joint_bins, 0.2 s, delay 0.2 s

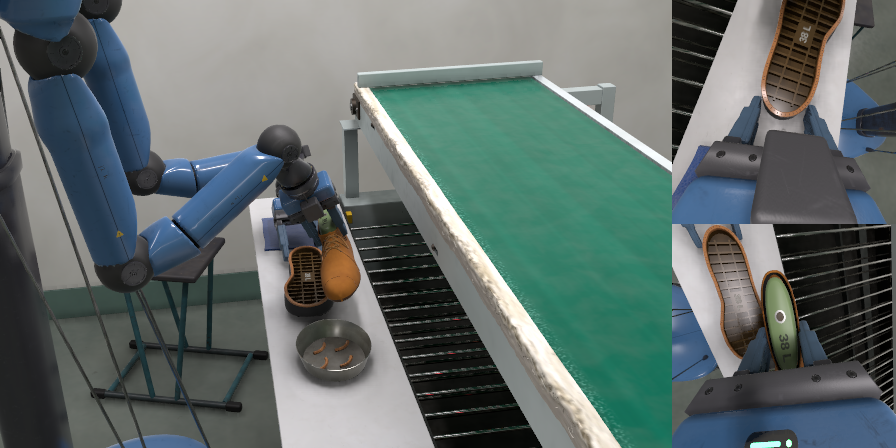R joints -21 2 121 7 -95 115, 483 -31 356, 39 28 -88, 92 -8 38, 41. L joints 16 2 90 45 -99 -97, 449 163 225, 6 -71 -71, -100 -9 0, 62. Torso joints 657. Camera 308 -1483 1021, 12 91 -41, 99 -14 -3

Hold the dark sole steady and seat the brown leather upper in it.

116 139 110 135 120 144 88 128 128 128 128 128 128 157 128
